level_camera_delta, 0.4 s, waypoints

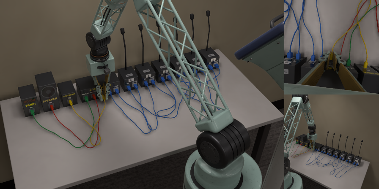R -193 1267 1459, 0 100 0, -93 0 -37, 12. Base. Camera 1317, 0 65 76, 100 0 0

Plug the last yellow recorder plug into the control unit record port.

R497500508500500500488 B500500500
